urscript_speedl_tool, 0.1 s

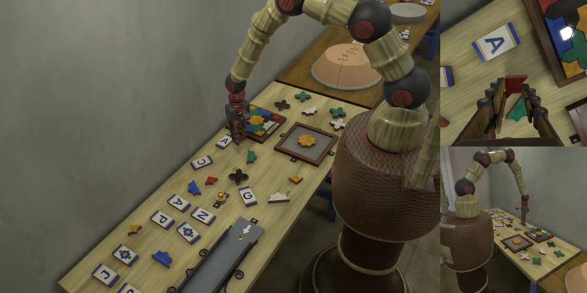R -5 1048 1218, 0 100 0, 88 0 47, 28. Base. Camera 1963, -6 67 74, 100 8 0

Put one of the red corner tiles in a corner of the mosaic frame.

speedl(in_tool([-0.050, 0.234, -0.114, -0.05, 0.03, 1.65]), a=5)
rq_move(212)
set_base([0.000, 0.000, 0.00])
